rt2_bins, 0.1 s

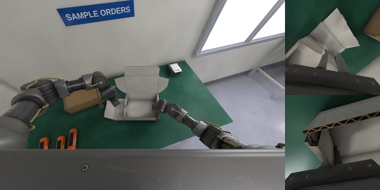R 515 -124 29, 41 -1 -91, 1 100 0, 9. L 508 193 131, 19 -2 -98, 80 59 14, 26. Base. Head 0 57. Camera 118 0 841, 54 0 -84, 0 -100 0

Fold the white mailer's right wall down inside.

0 128 128 128 128 128 128 235 128 136 127 123 125 141 203 128 128 128 128 128
